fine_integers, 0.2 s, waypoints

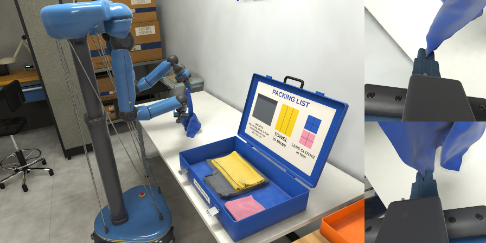R 397 -58 141, 14 53 -84, 91 -40 -10, 2. L 518 50 311, 44 -13 -89, -58 71 -39, 2. Base. Camera -101 -1467 850, 30 85 -43, 93 -37 -7
39688,-5825,14121,-22707,-14457,-5859,174,51805,5009,31067,-9856,25477,-4046,180,0,0,0

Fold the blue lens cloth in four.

39357,-7138,16165,-23908,-14447,-5840,0,52670,5133,31080,-9915,25489,-4224,337,1,-16,-2
